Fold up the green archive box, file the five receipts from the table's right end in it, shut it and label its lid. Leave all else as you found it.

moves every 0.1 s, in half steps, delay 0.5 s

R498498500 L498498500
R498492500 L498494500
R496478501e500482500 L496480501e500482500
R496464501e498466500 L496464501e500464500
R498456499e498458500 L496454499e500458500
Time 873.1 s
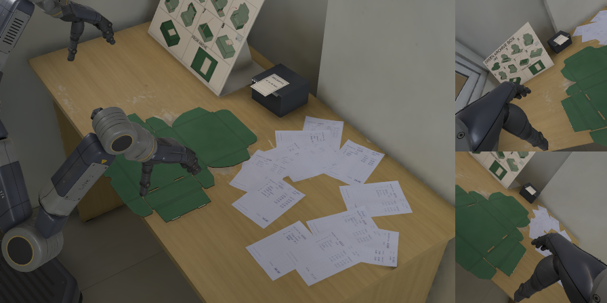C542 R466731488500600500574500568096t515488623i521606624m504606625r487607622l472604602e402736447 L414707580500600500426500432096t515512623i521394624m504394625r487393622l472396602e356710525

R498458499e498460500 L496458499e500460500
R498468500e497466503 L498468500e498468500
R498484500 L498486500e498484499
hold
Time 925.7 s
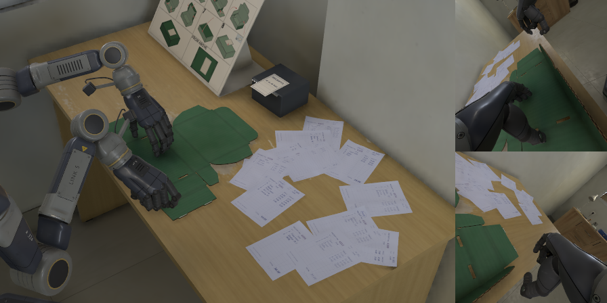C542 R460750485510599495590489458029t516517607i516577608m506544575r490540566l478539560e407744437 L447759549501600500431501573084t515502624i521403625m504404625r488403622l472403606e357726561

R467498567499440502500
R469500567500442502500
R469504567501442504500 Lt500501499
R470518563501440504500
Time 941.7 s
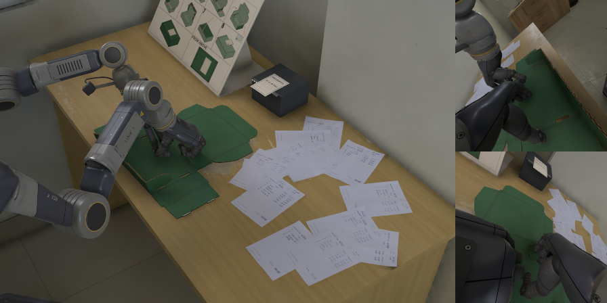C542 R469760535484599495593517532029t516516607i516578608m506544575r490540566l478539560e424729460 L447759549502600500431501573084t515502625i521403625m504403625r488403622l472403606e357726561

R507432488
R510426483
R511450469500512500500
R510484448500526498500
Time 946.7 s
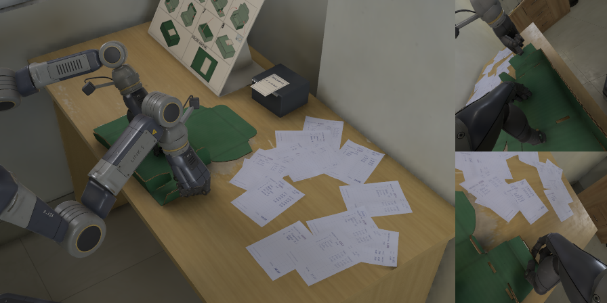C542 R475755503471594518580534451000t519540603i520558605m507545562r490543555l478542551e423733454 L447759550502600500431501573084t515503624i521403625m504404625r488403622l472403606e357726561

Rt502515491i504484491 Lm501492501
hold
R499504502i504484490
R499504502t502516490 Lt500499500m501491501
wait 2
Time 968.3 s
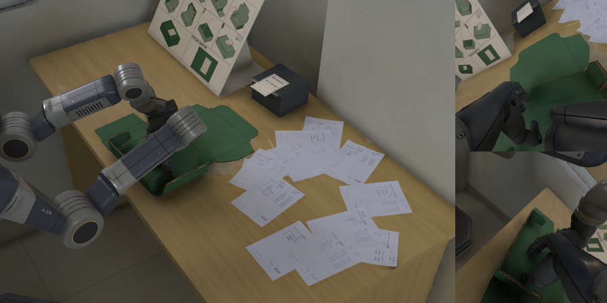C542 R458759524501600500441500581038t515521625i524574626m507573626r490540566l479539560e421732459 L457759551490598485445482418029t516483607i516423608m506456574r490460566l478461560e376733523

Rm500498500 L497486513501532494500
Rt500499500i501506501 L498500517500550490500i501505500
L497502523499564488500i500502500
Rt500498501i500506501 L496502526501572487500
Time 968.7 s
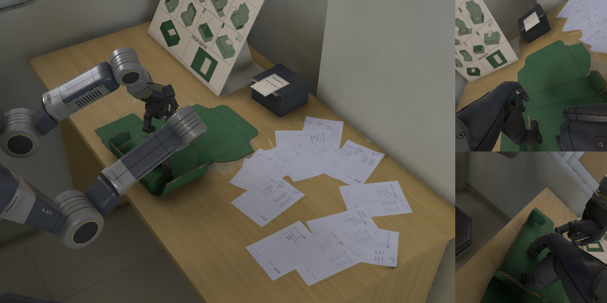C542 R458759523501600500441500581038t515521624i524575625m506573625r490540566l479539560e421732459 L456746554490598485444482419028t516482607i516423608m506456574r490460566l478461560e379729525

Ri500505501 L496502526501572485500t499501500i500503499
L497502523501572485500t500494499i501508497m500500498r500500498l501500498
Rt500498500 L497502523501572485500t500496500i500501500m501500500r500499500l501500500
Ri500504501 L498502525501572485500t501492498i501506498m500500499r500500499l500500499
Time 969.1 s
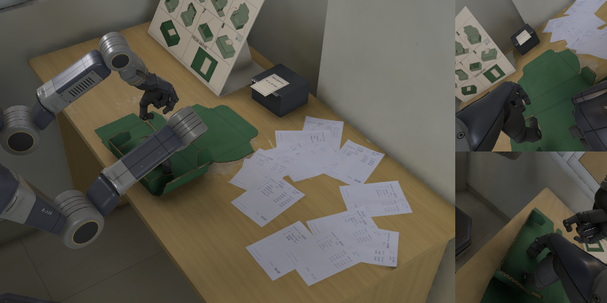C542 R458759524500600501441500581035t515523624i524574625m506572625r490540566l479539560e421732459 L455744557492599489418487444018t517477606i517432608m506456574r490460566l478461560e376732529

Rt500497500 L498502525501572485500t500499501i499496502m500500501r500500501l500500501
L498502525501572485500
Ri500504501m501500500 L495502524499570486500
Rt500498501 L496504517500556490500i500498500
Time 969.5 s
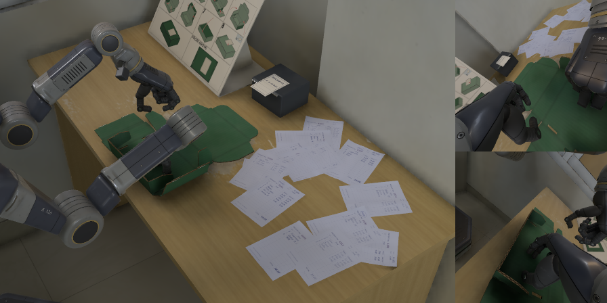C542 R458759524501600500441500581035t515523624i524574625m506572625r490540566l479539560e421732459 L455744563498600493400497495012t517473606i518437606m506457573r490460565l479461559e373732536

Ri500504501m500501500 L499504513500540492500
Ri500503501 L499502506501522496500
hold
hold
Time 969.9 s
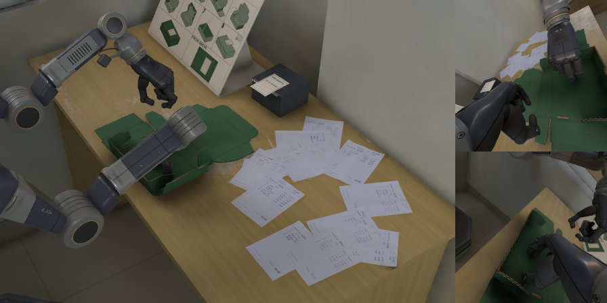C542 R458759524500600500441500581036t515521624i524573625m506571625r490540566l479539560e421732459 L454745568504600492413508548012t517472606i517434608m506457574r490460566l479461559e376725546

L497508505t500505500i499496500
Ri500502501 L491518512502500500500t499511500i498489500
L486526520502500501500
L483532525502500501500
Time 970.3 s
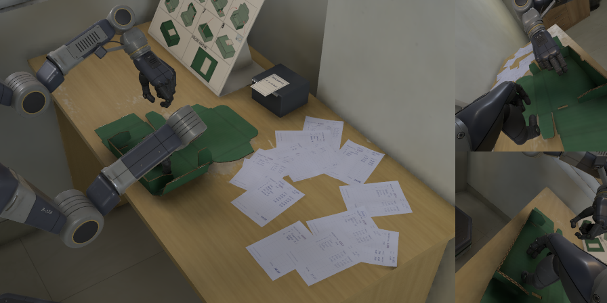C542 R458759524501600500441500581036t515522625i524573625m506572625r490540566l479539560e421732459 L454745570506599491424511564013t517472607i518433608m506457574r490460566l479461559e377721549

L483540523504500501500i500498500
L487544515504502501500
L494546510
L499544502502500501500
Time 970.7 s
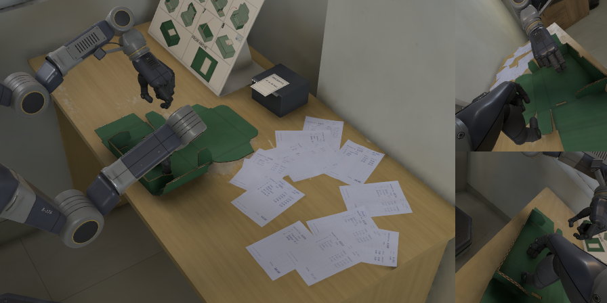C542 R458759524501600500441500581036t515521625i524573626m506572625r490540566l479539560e421732459 L452748573506600492424510564026t516481607i516424608m506457574r490460566l479461559e376722550

Ri500502501 L504534493
L509520486
Rt501498500 L514508480
Ri499502501 L517498477
